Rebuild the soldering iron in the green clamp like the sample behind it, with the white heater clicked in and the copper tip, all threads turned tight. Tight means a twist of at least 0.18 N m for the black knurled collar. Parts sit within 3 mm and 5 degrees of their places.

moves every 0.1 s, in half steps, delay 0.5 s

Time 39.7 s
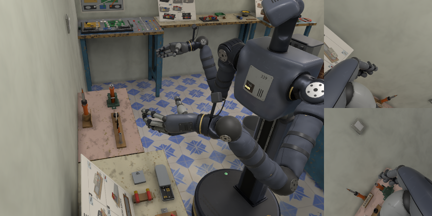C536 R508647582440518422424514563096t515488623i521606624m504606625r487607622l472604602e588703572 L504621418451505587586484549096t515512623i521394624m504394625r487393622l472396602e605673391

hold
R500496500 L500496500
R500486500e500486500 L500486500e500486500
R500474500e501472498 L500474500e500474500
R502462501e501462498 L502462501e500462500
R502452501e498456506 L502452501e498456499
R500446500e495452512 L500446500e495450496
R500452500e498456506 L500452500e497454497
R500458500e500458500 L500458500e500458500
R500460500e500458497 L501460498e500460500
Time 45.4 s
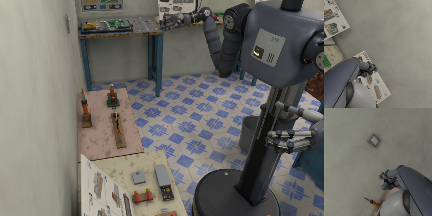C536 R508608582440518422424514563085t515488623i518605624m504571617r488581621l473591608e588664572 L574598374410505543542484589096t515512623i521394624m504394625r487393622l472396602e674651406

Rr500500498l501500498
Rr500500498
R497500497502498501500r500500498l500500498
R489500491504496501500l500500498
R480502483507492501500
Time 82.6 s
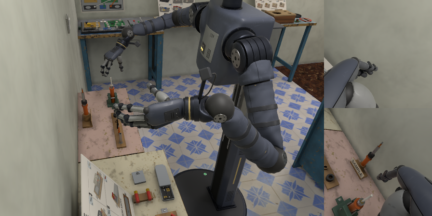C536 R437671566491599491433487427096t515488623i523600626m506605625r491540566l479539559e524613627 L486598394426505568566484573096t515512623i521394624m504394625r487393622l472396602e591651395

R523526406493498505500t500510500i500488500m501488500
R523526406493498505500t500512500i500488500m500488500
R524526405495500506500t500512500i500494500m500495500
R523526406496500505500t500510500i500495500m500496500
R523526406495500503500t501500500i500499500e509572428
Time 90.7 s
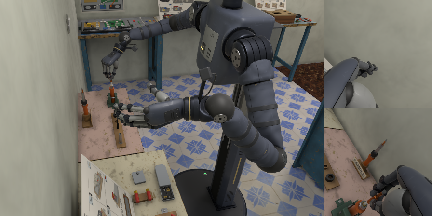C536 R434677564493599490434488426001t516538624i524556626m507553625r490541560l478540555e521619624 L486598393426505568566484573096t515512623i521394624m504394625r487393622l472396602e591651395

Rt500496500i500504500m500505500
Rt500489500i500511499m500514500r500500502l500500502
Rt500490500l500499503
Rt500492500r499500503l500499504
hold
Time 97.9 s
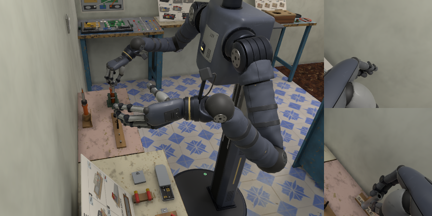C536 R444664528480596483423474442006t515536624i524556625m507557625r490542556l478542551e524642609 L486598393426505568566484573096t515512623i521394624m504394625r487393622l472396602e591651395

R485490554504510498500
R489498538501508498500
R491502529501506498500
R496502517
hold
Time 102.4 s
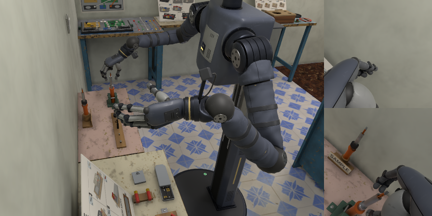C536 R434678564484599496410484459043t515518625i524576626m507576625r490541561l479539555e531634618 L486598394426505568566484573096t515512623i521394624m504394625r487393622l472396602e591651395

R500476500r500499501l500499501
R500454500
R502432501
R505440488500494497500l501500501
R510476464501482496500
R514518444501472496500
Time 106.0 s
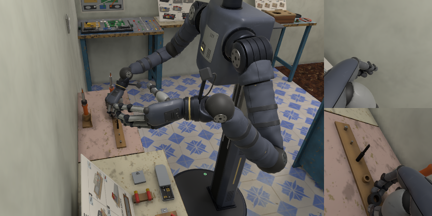C536 R443715531497600496445495417021t515528625i524564626m507565626r490540566l479539560e518648599 L486598393426505568566484573096t515512623i521394624m504394625r487393622l472396602e591651395

R500498500r500500497l501501498
R500484500r500500497l500500498
R500468500
R499446502500498500500r500501497l500500498
R500428503
R499418504500496500500
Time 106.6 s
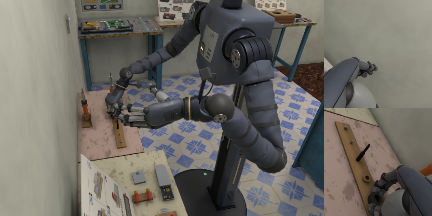C536 R443715531497600496445495417020t515530624i524564625m506565625r490540562l479540556e518648599 L486598393426505568566484573096t515512623i521394624m504394625r487393622l472396602e591651395

R498416506500494500500t500510497r499501498l500501498
R496416507502490501500e487472521
R496416510502486501500
R494414519503478503500i499495499r500502499l500501499
R492412530505468504500
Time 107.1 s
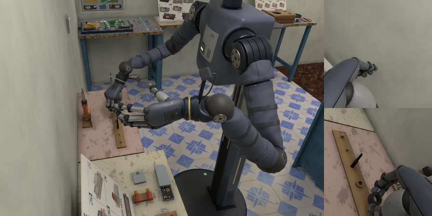C536 R443704531497600496446495416020t515530624i524564625m506565625r491540558l479540553e517645603 L486598394426505568566484573096t515512623i521394624m504394625r487393622l472396602e591651395

R488424545508450507500
R483442557508436509500
R480454562508430509500
R482462564511430509500
R482464564511428509500
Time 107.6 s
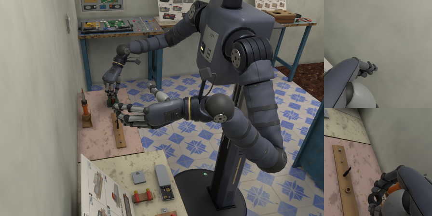C536 R442682534495600497456495410020t515530624i524564625m506565625r490542556l478541551e513636610 L486598393426505568566484573096t515512623i521394624m504394625r487393622l472396602e591651395

R483466562509428511500
R481476558509434511500
R485492551509444508500
R491510535507462504500
R496522517504480501500
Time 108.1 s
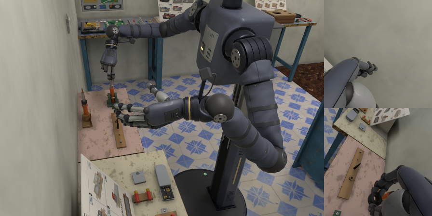C536 R438666549487599500511501401020t515530624i523564625m506565625r490543556l478542551e505625612 L486598394426505567566484573096t515512623i521394624m504394625r487393622l472396602e591651395

R498516506
R499506502502498501500
hold
hold
R502510501498500496500
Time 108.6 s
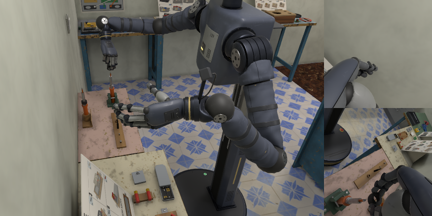C536 R434661563479598498560511421020t515530624i523564625m506565625r490543556l478542551e498621609 L486598394426505567566484573096t515512623i521394624m504394625r487393622l472396602e591651395

R503520503497500495500
R502530501
R502532501498500499500
R503532500
R503528500
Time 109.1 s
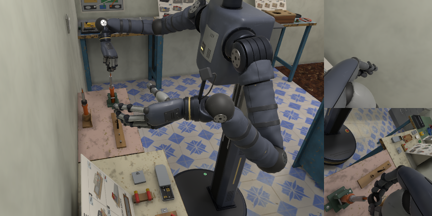C536 R434663564479598498563512423020t515530624i523564625m506565625r490543556l478542551e497621609 L486598393426505568566484573096t515512623i521394624m504394625r487393622l472396602e591651395

R500522500
R497514500
R497508500
R494502500500500497500
R496502502500500494500
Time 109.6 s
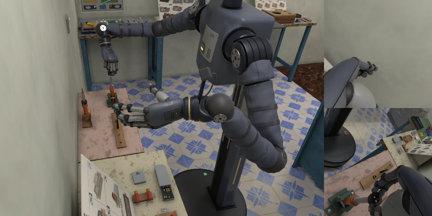C536 R434671564482598496563509423020t515530624i523564625m506565625r490543556l478542551e498624608 L486598394426505568566484573096t515512623i521394624m504394625r487393622l472396602e591651395

R497504500499500489500
R497508500497500479500
R494512500498500472500
R494514500499500473500
R497516497499500480500
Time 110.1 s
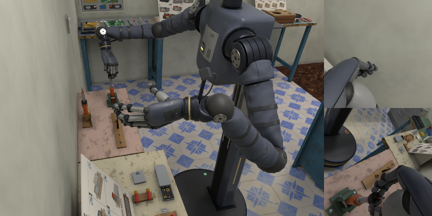C536 R434674564483598496563508423020t515530624i523564625m506565625r490543556l478542551e497625606 L486598394426505568566484573096t515512623i521394624m504394625r487393622l472396602e591651395

R498528499499500489500
R502538501
R502536501
R500528500
R500522500
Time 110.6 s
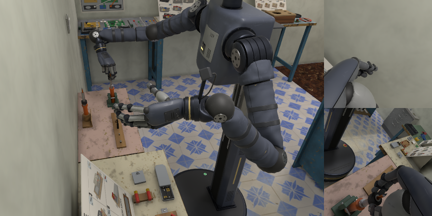C536 R433677564503600494563493423020t515530624i523564625m506565625r490543556l478542551e488626596 L486598393426505567566484573096t515512623i521394624m504394625r487393622l472396602e591651395

R500514500
R500508500
R500502500t500509498i499494498m500494497
hold
hold
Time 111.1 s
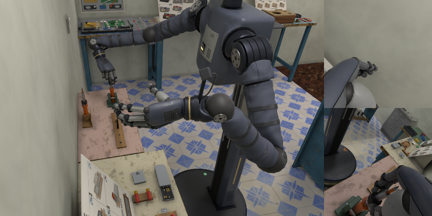C536 R433685564507600494563491423020t515530624i523564625m506565625r490543556l478542551e487627593 L486598394426505567566484573096t515512623i521394624m504394625r487393622l472396602e591651395

R502500501500524500500
R502500501500552500500
R503502503499582502500
R503502503499606502500e600512586
R503502503500616500500
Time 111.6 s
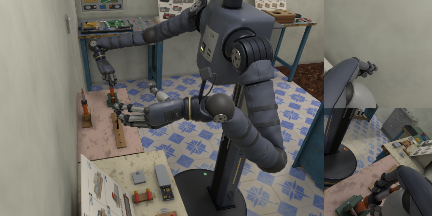C536 R433687564507600494563491423020t515530624i523564625m506564625r490543556l478542551e487628592 L486598393426505568566484573096t515512623i521394624m504394625r487393622l472396602e591651395

R503502503500616500500
R502502501499602502500
R503502500499588502500
R503502497500580500500e553500522
R503502497500576500500t503509498i499495499e555544492
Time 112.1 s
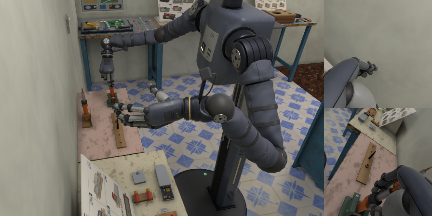C536 R434687564501600492501492400020t514530624i523563625m506565625r490543556l478542551e502631605 L486598393426505568566484573096t515512623i521394624m504394625r487393622l472396602e591651395

R503502497499578502500e553570469
R501502498502580501500
R501502498503590500500
R500502497503600500500
R500502497502608501500
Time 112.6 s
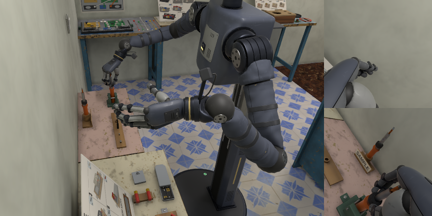C536 R434687564495600494425492434020t513530624i523563625m506565625r490543556l478542551e522628619 L486598393426505568566484573096t515512623i521394624m504394625r487393622l472396602e591651395

R500502497503614500500
R498502496501618498500
R497502497501618498500
R498502496503602497500
R498500496503578497500e441496422
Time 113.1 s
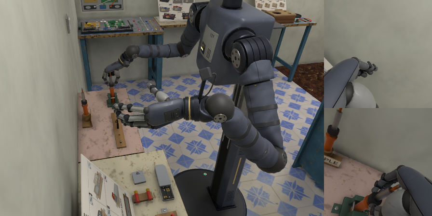C536 R434687563491600499401491510020t515530624i523564625m506565625r490543556l478542551e532650604 L486598394426505567566484573096t515512623i521394624m504394625r487393622l472396602e591651395

R500500497503546497500
R501500498501518498500
hold
hold
Rt500509498m500496499
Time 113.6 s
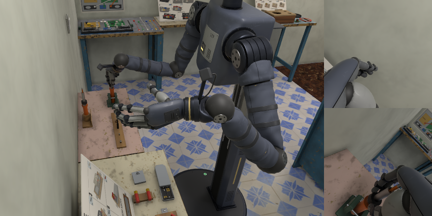C536 R434687563494600507455492589020t516530625i523564625m506564624r490543556l478542551e522664567 L486598393426505567566484573096t515512623i521394624m504394625r487393622l472396602e591651395

Rt500504499i500498499m500498499
Rt500499500i500501500m500500499
Rt500498500i500502500m500501500
Rt500497500i500503500m500503500
Rt500496500i500503500m500503500
Rt500497500
R500500500t500498500m499500500r500499502l500499501
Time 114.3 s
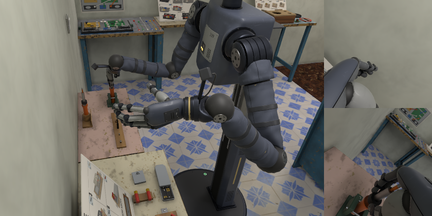C536 R434687563496600508467491594021t516529625i524565625m507565625r490543556l478542551e518663562 L486598394426505568566484573096t515512623i521394624m504394625r487393622l472396602e591651395

Rm500499500r500499504l500498504
Rm500500501r500497504l501497504
Rr500499505l501499505
R500500503494484495500e504498522
R499500504487458491500r500500502l500500503
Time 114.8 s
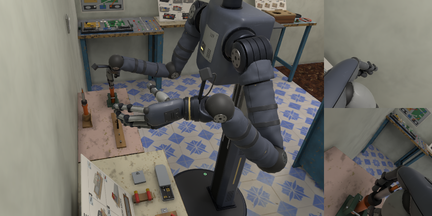C536 R434687563496600508467491594029t515525625i524568625m507569625r490543556l478542551e517663562 L486598393426505567566484573096t515512623i521394624m504394625r487393622l472396602e591651395

R499500507487428491500r500500502l500499502
R502500504494400495500r500500502l500500502
R503500503498386499500r500500502e551474621
R502498501499382502500r500500502l501500501
R500498500499382502500
